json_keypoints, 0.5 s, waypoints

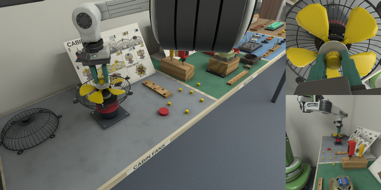R 750 -15 183, 0 0 -100, -56 -83 0, 29. Base. Camera 175 215 531, 65 -48 -59, -63 -78 -7
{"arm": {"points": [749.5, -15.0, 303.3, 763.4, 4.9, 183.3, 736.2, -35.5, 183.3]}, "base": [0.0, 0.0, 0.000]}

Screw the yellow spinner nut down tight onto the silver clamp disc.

{"arm": {"points": [749.5, -14.4, 303.6, 769.0, -17.7, 183.6, 729.7, -11.9, 183.6]}, "base": [0.3, 0.3, 0.000]}
